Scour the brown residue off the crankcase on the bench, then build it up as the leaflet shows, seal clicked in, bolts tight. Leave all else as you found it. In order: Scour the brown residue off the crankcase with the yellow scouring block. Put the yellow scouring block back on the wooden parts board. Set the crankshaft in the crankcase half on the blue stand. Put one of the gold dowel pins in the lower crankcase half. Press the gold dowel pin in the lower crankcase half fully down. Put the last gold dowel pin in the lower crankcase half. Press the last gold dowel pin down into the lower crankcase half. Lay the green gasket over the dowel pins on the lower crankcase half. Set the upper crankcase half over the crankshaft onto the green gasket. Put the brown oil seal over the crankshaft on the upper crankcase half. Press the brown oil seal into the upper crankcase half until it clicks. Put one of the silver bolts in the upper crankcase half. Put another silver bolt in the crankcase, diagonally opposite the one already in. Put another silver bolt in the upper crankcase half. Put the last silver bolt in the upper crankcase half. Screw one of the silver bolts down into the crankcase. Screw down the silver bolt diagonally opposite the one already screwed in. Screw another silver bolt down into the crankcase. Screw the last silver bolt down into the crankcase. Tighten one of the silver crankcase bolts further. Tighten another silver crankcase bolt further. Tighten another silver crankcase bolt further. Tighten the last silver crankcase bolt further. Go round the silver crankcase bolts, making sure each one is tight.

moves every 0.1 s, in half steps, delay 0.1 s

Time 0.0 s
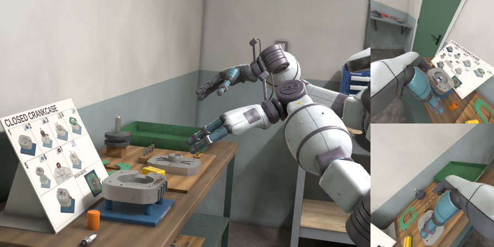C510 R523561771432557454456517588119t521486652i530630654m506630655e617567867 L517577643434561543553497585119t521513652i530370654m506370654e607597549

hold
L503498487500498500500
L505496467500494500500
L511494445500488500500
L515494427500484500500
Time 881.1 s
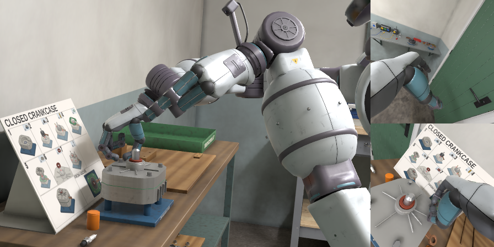C510 R458600657500600500402500483004t524540634i527572635m509556579e557547752 L490537503422561513514496599068t521502653i521382655m509446593e584596475

Rt500498500m500500507
Rt500501500m500500507
Rm500500507
Rm500499506
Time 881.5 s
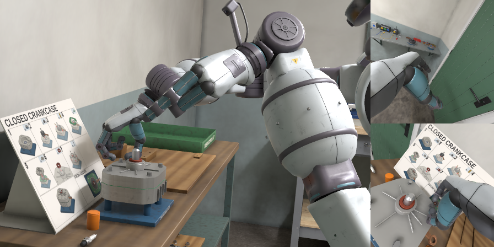C510 R458600657500600500402500483011t524537634i526580636m509555588e557547752 L490537503422561513514496599068t521502653i521382655m509446593e584596475

hold
hold
R503506494
R505512488500494500500
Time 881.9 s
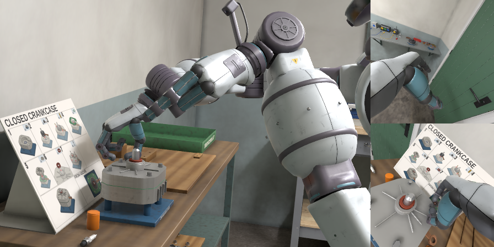C510 R458600657500600500402500483010t524537634i526580636m509554593e557547752 L490537503422561513514496599068t521502653i521382655m509446593e584596475

R505512488502466499500
R502506495501434497500e510486513
R502506495499420498500i500499500
R500504496500422500500e501496502
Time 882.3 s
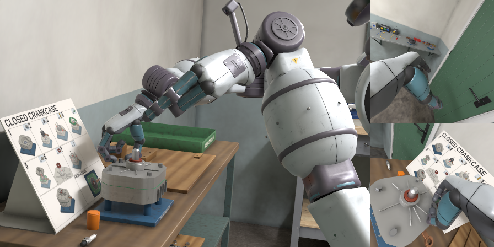C510 R459601655500600501411501455010t524537634i526580635m509554593e557547753 L490537503422561513514496599068t521502653i521382655m509446593e583596475

R498504497500426500500
R498504497499426498500
R499504498497438499500
R502506499497470499500
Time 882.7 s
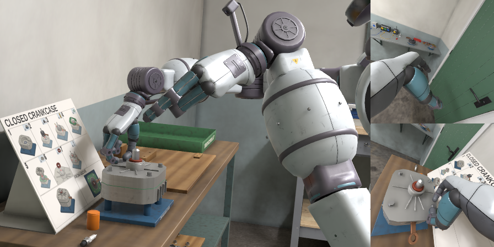C510 R458601654500600501444501417010t524537633i526579635m509554593e556548751 L490537503422561513514496599068t521502653i521382655m509446593e584596475

R503504501499500498500
R503504501502510499500
hold
R498504501500502500500
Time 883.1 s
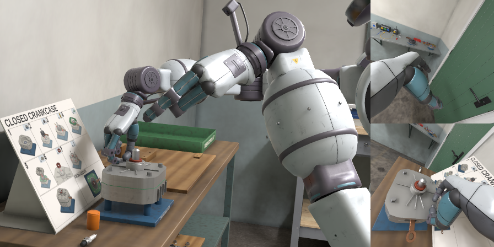C510 R458601654500600500448500415009t524537633i526579635m509554593e555550750 L490537503422561513514496599068t521502653i521382655m509446593e584596475

hold
hold
R500504504
R498506508
R498508508e501496502
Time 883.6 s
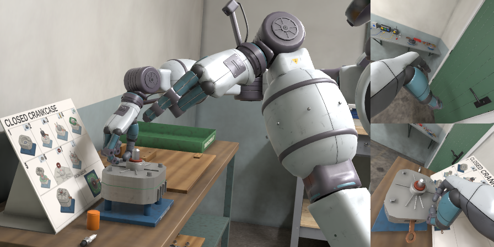C510 R458601654500600500447500415009t524537633i526579635m509554593e556550750 L490537503422561513514496599068t521502653i521382655m509446593e584596475

R500500500
R500500500
R500500500
hold
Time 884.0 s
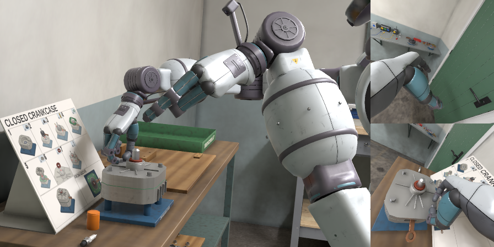C510 R458601654500600500447500415009t524537633i526579635m509554593e556549750 L490537503422561513514496599068t521502653i521382655m509446593e584596475

hold
hold
R498498505t500502500i500498501
R497498506499502498500t500504500i500496501
R498498505t500504500i500495500
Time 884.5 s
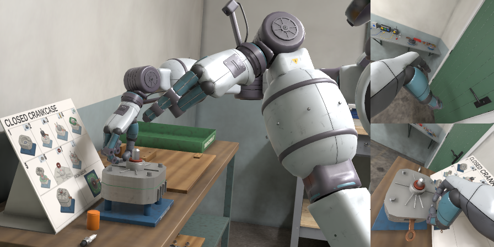C510 R458600655500600500447500415008t524538634i526578636m509554593e556549750 L490537503422561513514496599068t521502653i521382655m509446593e584596475

R501500502500502500500t500504500i501494500
R500500500t500503500i501494500
R500500500500504500500t500503500i501495500
R500500500500516500500t500503499i500500499
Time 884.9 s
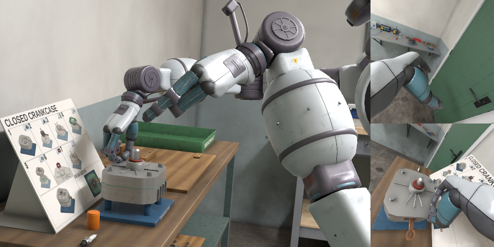C510 R458600656500600500446500416000t524542634i527572636m509554593e556549751 L490537503422561513514496599068t521502653i521382655m509446593e584596475

R501500502500528500500t500504500
R501500502500522500500t500501499i500496498
Rt501507496i502490496m500500497
Rt502512493i503484492m500499496
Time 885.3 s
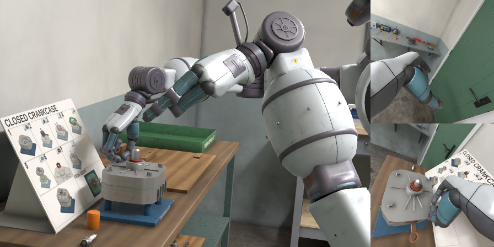C510 R458600656501600500435500424000t524545633i527572635m509554593e557547752 L490537503422561513514496599068t521502653i521382655m509446593e584596475

Rt502513493i503484491
Rt502514493i503484491m500500496
R502502499500508500500m500500496
R503502498500522500500m500500496
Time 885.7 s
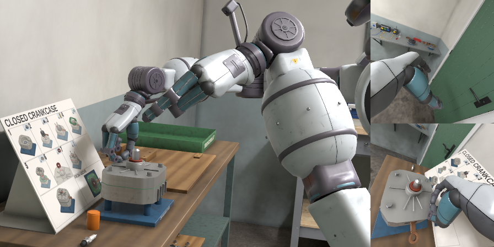C510 R458600656501600500434500425000t525546632i530570636m509554588e557547752 L490537503422561513514496599068t521502653i521382655m509446593e584596475

R503502498500526500500m500500496
R502502499500516500500
Rm500500496
hold
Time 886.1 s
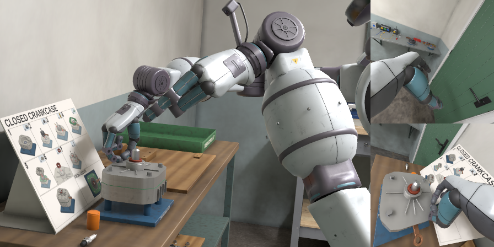C510 R458600656501600499425500434000t523546632i529570636m509554583e558546753 L490537503422561513514496599068t521502653i521382655m509446593e584596475

Rm500501497
R500502500500502500500
R500504500500516500500
R502504499500528500500t505514493m500501499
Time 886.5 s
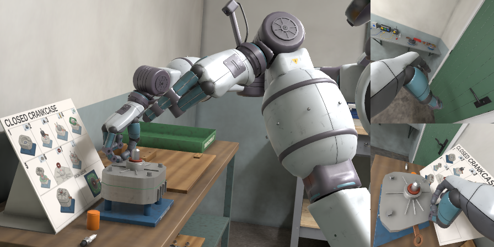C510 R458600656501600499424500435000t523546632i529570636m509555580e558546753 L490537503422561513514496599068t521502653i521382655m509446593e584596475

R502504499501522502500
R500504500
hold
hold
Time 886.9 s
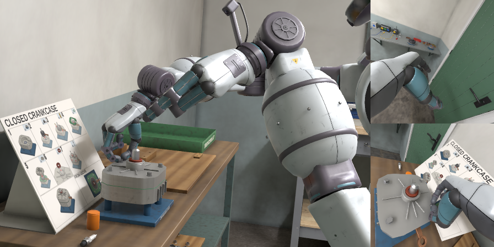C510 R458600656500600499417500444000t522546633i529570636m509556579e558545754 L490537503422561513514496599068t521502653i521382655m509446593e584596475

R500504500502516499500
R502504499502530499500
R502504499500524500500
hold
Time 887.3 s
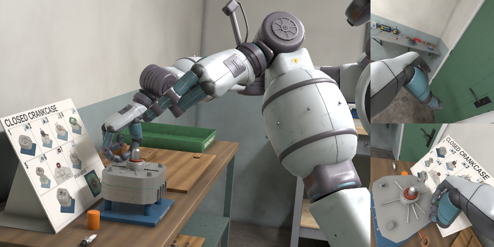C510 R458600656500600500411500455000t521545633i529570636m509556579e558545753 L490537503422561513514496599068t521502653i521382655m509446593e584596475

hold
R500506500502516499500e495492496
R500506500502528499500t508515492
R499506498500524500500
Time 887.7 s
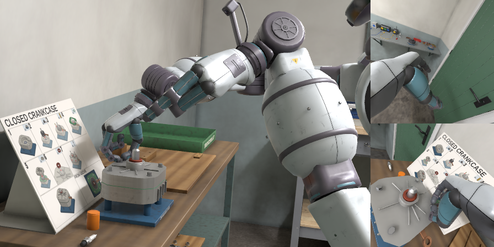C510 R458600656500600500407500462000t521545633i529570636m509556579e558544753 L490537503422561513514496599068t521502653i521382655m509446593e584596475

hold
hold
R501506497
hold
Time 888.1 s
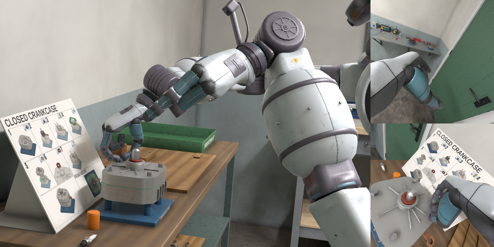C510 R458600656500600499405500469000t522545633i529570636m509556579e557544753 L490537503422561513514496599068t521502653i521382655m509446593e584596475

R501506497502508499500
R501506497502524499500
R503506496500526500500
R502506495500516500500
hold
